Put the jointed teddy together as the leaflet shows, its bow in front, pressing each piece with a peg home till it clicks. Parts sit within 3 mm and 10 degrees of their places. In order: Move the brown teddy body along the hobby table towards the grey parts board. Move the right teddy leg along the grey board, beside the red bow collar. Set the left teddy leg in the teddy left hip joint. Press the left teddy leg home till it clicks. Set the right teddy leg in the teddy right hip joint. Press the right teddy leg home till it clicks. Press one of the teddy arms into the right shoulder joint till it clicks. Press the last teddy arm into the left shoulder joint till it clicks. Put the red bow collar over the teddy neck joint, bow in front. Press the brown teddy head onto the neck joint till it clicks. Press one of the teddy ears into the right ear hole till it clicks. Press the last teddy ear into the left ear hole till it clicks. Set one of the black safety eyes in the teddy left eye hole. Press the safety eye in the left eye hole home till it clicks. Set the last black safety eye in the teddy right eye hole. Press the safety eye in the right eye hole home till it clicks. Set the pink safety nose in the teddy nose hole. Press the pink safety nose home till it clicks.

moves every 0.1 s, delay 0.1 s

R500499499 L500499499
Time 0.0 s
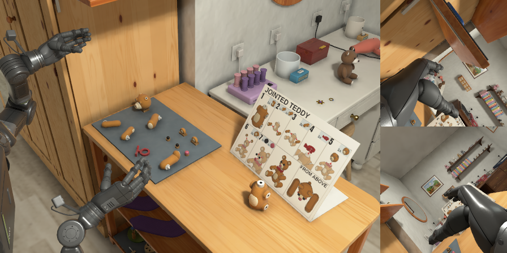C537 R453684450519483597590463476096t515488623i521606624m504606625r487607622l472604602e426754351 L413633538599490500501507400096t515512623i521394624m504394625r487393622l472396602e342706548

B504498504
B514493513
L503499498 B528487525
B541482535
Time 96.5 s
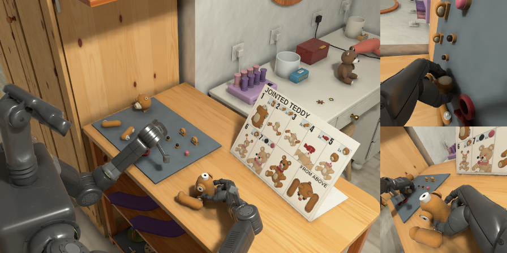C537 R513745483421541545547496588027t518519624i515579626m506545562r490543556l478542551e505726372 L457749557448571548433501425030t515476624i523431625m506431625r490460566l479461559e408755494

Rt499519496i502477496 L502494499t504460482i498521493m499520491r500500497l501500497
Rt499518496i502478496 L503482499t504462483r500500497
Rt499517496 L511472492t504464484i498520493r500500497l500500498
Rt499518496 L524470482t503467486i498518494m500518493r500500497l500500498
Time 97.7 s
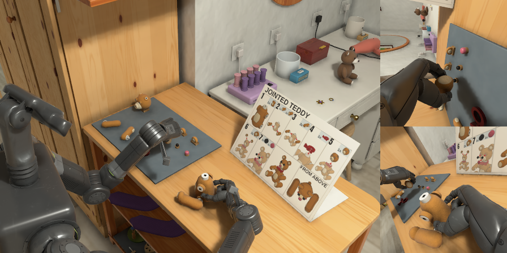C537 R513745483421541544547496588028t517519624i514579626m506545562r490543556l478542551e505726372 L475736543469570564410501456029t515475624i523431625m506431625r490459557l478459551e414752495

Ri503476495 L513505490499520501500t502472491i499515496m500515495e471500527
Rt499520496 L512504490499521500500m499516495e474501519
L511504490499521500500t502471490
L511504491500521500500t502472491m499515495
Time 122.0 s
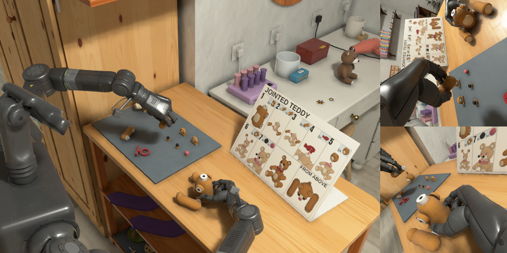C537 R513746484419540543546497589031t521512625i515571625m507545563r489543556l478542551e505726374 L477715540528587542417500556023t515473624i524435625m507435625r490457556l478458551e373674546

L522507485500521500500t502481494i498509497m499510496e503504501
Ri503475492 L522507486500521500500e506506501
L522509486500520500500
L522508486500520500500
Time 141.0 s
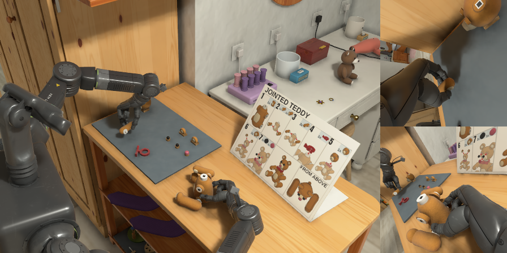C537 R513746484419540543546497589031t520512625i515572625m507545563r490543556l478542551e505726374 L436741571487593467577489437022t515471624i524434625m506434625r491460558l479460553e394671544

L508491494491519496500t501483494
L509493494492518496500t501483495i499509498m499509497r499499499l500499499
L510493493492518497500t501482495e485496502
L510494492491519497500t502478493i499512497m500511496r499498499l500499499e485494501
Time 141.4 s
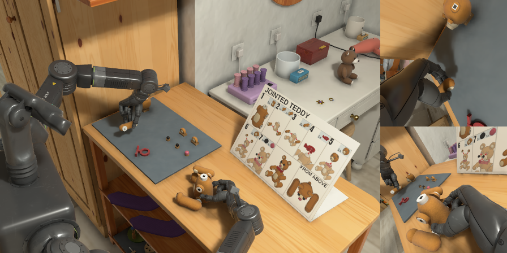C537 R513746484419540543546497589031t520512625i515572625m507545563r490543556l478542551e505727373 L439737568482590460558476422023t515472624i523434625m506434625r490459557l478459551e392670544

L510495491491519497500t502476492i499512496m500512495
L510495491491519497500
L511495491492519497500t502477493m499511496
L511495490492519497500
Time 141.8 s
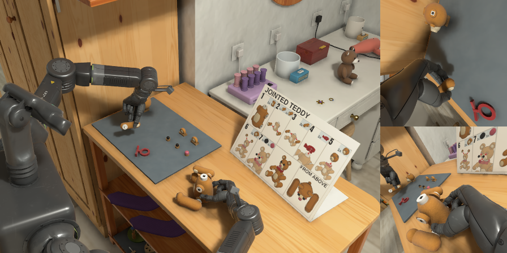C537 R513746484419540543546497589031t520512625i515572625m507545563r490543556l478542551e505726374 L442734564474585455534464413022t515472624i524435625m507435625r490457556l478458551e391668544

L511496490492519497500
L511497490492519497500t502478493i498510497m500510496
L511497489492519498500
L511497489492519498500t502479493
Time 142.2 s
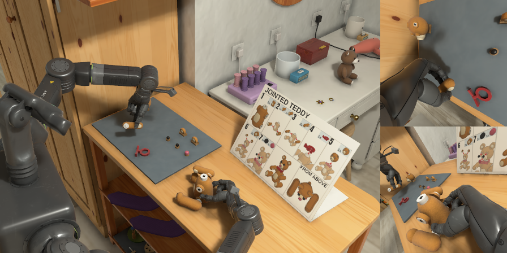C537 R513746484419540543546497589031t520512625i515572625m507545563r490543556l478542551e505726374 L445732560465581454509453412022t515472624i523435625m507435625r490457556l478458551e391668544

L511497488492519497500t502480493m499509496
L511497488493519497500i499509497
L511497488493519498500t502479493i499510497e490498502
L511497488493519498500t502477492i499511497m500511496e491498501
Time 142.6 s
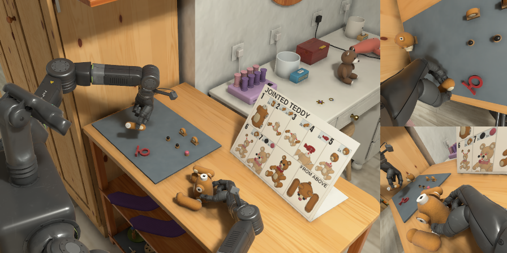C537 R513746484419540543546497589031t520512625i515572625m507545563r490543556l478542551e505726374 L449731555456578456484445418023t515472624i523434625m506434625r490457556l478458551e392668544

L511498488493519497500t503474491i499513496m500512495e490500502
L511499487493520497500
L511498486493520497500
L511498486493520497500t502475491
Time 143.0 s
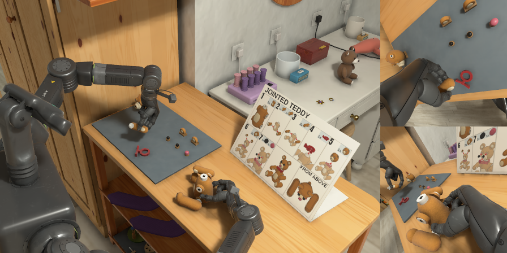C537 R513746484419540543546497589031t520512625i515572625m507545563r490543556l478542551e505727373 L452729550447576462460438432022t515472624i524435625m507434625r490457556l478458551e394668544

L511498486493519497500
L511499486493519497500t502477492i498512497m499511496
L511499485494520497500
L510499485494520497500i499511497
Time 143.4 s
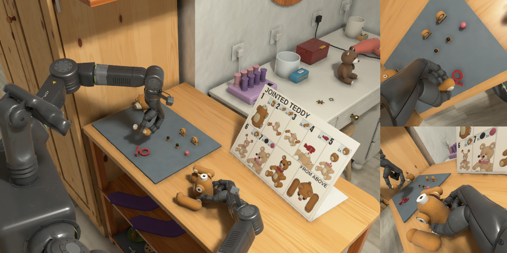C537 R513746484419540543546497589031t520512625i515572625m507545563r490543556l478542551e505727373 L456728545441575471441435452022t515472624i523434625m506434625r490457556l478458551e396669543

L510499485494519497500t502478493e493501502
L510499485494519497500t502479493m500510496e493501502
L510500485494520497500t502480493e493502502
L510500484494520497500t502481494i498510497e494502502
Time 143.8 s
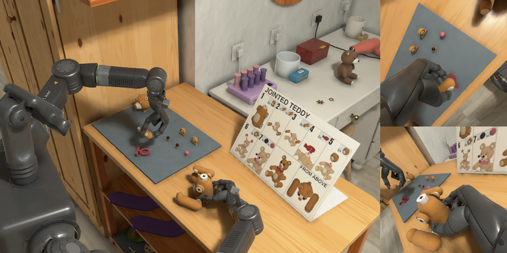C537 R513746484419540543546497589031t520512625i515572625m507545563r490543556l478542551e505727373 L459728539437576481428435475022t515472624i524435625m507434625r490457556l478458551e398669543

L510499484494519496500
L510500483494519496500m499509497
L510500484494519496500
L510500483494520496500
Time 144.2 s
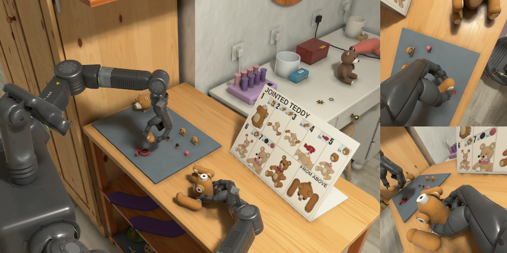C537 R513746484419540543546497589031t520512625i515572625m507545563r490543556l478542551e505726374 L462727533438578492422438501023t515472624i523434625m506434625r490457556l478458551e400670542

L509500483494520496500t502480493m499510496
L509501483495520496500
L509501483495519496500
L510501482495519495500t503478493i499512496m500511496e494500502
